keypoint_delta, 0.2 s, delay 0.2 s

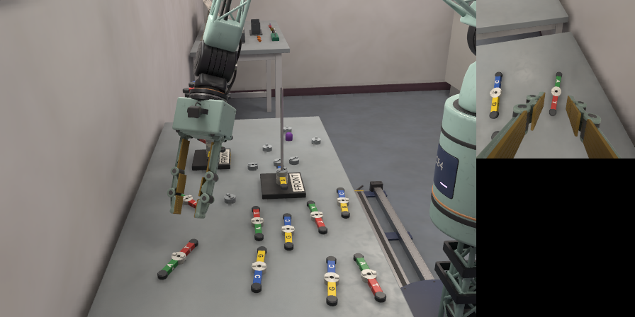R -134 536 938, -20 84 -50, -92 1 40, 50. Camera 645, -2 41 91, 100 4 0

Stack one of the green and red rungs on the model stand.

R481530446489499498492497504
